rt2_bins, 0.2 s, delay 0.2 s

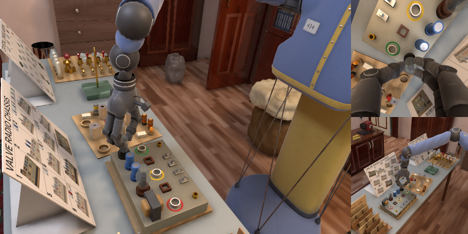R 889 -28 120, 3 2 -100, 86 51 4, 16, tips 0 -19 175, 15 18 177, -15 20 177. Base. Camera 1089 617 651, -42 -72 -55, -89 46 8

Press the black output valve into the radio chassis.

0 128 128 133 128 128 128 253 128 128 128 128 128 128 128 128 128 128 128 128
